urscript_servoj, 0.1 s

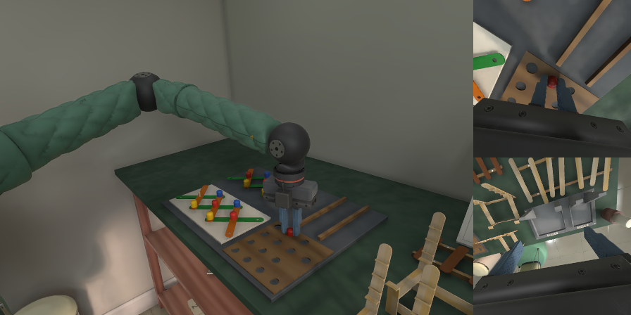R joints -19 123 23 105 120 -83 25, 679 -511 255, 0 0 -100, 0 -100 0, 110. L joints 103 28 -105 108 -82 78 -77, 704 -10 28, 0 0 -100, 42 -91 0, 18. Torso joints 465. Base. Camera 309 -445 422, 49 80 -34, 83 -55 -9
servoj([-0.3338, 2.1483, 0.3998, 1.8256, 2.0955, -1.4404, 0.4342]) # right
rq_move(0) # right
servoj([1.8029, 0.4851, -1.8335, 1.8808, -1.4257, 1.3625, -1.3518]) # left
rq_move(213) # left
set_torso([0.465])
set_base([0.000, 0.000, 0.0000])

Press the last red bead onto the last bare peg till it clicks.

rq_move(255) # left
